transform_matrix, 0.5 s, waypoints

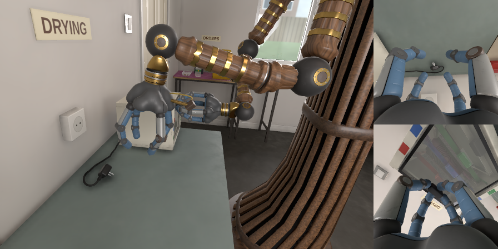R 556 141 166, 99 13 0, -13 99 0, 42, tips 0 -30 178, 17 0 179, 0 31 178, -18 0 179. L 572 491 157, 17 6 -98, -77 63 -9, 76, tips 0 48 179, 47 0 179, 0 -47 179, -47 0 179. Base. Camera 333 1003 450, 20 -90 -39, -97 -24 6
right matrix: -0.005 -0.133 0.991 0.556 0.003 0.991 0.133 0.141 -1.000 0.004 -0.004 0.166; gripper: 0.042; thumb: 0.000 -0.030 0.178; index: 0.017 0.000 0.179; middle: 0.000 0.031 0.178; ring: -0.018 0.000 0.179
left matrix: -0.619 -0.768 0.165 0.572 -0.771 0.634 0.060 0.491 -0.151 -0.090 -0.984 0.157; gripper: 0.076; thumb: 0.000 0.048 0.179; index: 0.047 0.000 0.179; middle: 0.000 -0.047 0.179; ring: -0.047 0.000 0.179
base: 0.000 0.000 0.000

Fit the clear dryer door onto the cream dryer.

right matrix: -0.073 -0.133 0.988 0.515 -0.008 0.991 0.133 0.122 -0.997 0.002 -0.073 0.183; gripper: 0.067; thumb: 0.000 -0.042 0.179; index: 0.040 0.000 0.178; middle: 0.000 0.044 0.179; ring: -0.040 0.000 0.178
left matrix: -0.430 -0.901 -0.052 0.588 -0.903 0.428 0.041 0.486 -0.015 0.065 -0.998 0.121; index: 0.048 0.000 0.179; middle: 0.000 -0.048 0.178
